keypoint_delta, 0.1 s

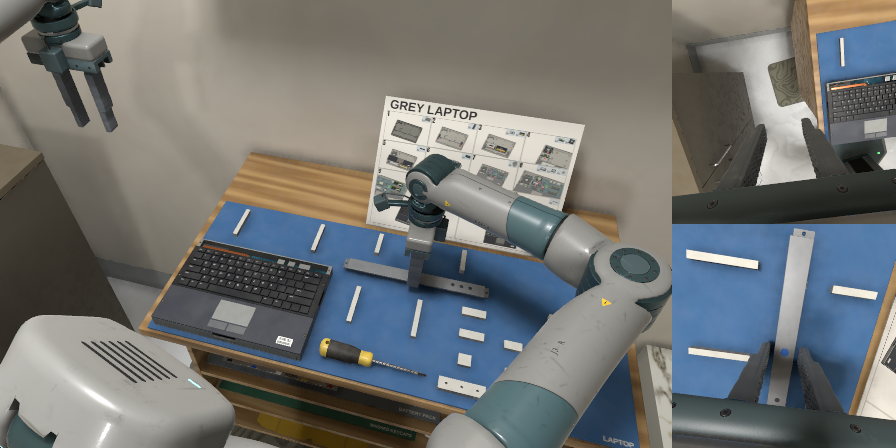R 163 836 670, 0 100 0, 27 0 96, 40. L -450 542 797, 0 100 0, 96 0 -27, 50. Base. Camera 1696, 0 72 70, 100 0 0

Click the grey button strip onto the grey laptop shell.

R500507500500499500500499500 L500500500 B500500500
